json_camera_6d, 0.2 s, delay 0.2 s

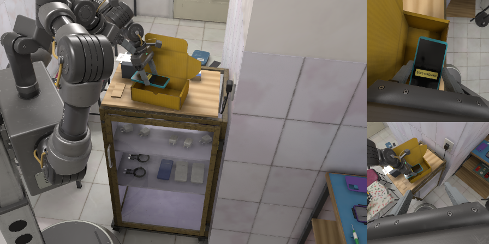R -196 -242 1155, 42 29 86, 78 37 -51, 82. L -137 -188 1523, 30 79 53, -33 61 -72, 72. Base. Camera 1970, 5 -75 -66
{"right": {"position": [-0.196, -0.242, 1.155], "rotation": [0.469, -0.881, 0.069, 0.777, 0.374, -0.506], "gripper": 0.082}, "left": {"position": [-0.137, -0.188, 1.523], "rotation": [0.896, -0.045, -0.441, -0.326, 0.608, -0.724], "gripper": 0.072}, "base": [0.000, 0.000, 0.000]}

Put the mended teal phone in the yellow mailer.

{"right": {"position": [-0.197, -0.242, 1.154], "rotation": [0.469, -0.881, 0.069, 0.777, 0.374, -0.506], "gripper": 0.082}, "left": {"position": [-0.097, -0.188, 1.532], "rotation": [0.912, -0.082, -0.403, -0.269, 0.621, -0.736], "gripper": 0.055}, "base": [0.000, 0.000, 0.000]}
